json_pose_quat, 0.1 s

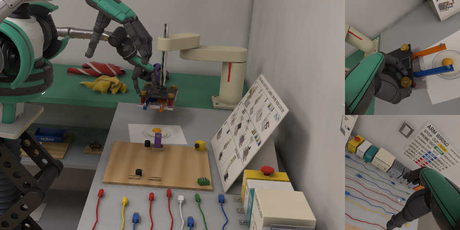R 393 -472 456, 0 0 -100, 100 0 0, 96, tips 15 -12 123, 21 106 124, 4 106 125, -13 107 122, -28 104 102. L 364 429 134, 0 1 -100, -95 -31 0, 25, tips 16 -27 124, 24 -68 125, 6 -66 125, -9 -40 58, -22 -40 52. Base. Camera 566 -1638 713, -4 95 -31, 99 7 8
{"right": {"position": [0.393, -0.472, 0.456], "rotation": [0.001, 0.707, 0.707, 0.002], "gripper": 0.096, "thumb": [0.015, -0.012, 0.123], "index": [0.021, 0.106, 0.124], "middle": [0.004, 0.106, 0.125], "ring": [-0.013, 0.107, 0.122], "little": [-0.028, 0.104, 0.102]}, "left": {"position": [0.364, 0.429, 0.134], "rotation": [0.001, -0.810, 0.587, 0.003], "gripper": 0.025, "thumb": [0.016, -0.027, 0.124], "index": [0.024, -0.068, 0.125], "middle": [0.006, -0.066, 0.125], "ring": [-0.009, -0.040, 0.058], "little": [-0.022, -0.040, 0.052]}, "base": [0.000, 0.000, 0.000]}

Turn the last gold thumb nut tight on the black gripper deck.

{"left": {"position": [0.363, 0.428, 0.133], "rotation": [0.001, -0.917, 0.398, 0.004], "gripper": 0.032, "thumb": [0.015, -0.022, 0.124], "index": [0.024, -0.071, 0.125], "middle": [0.006, -0.070, 0.125], "ring": [-0.009, -0.039, 0.062], "little": [-0.022, -0.039, 0.055]}}
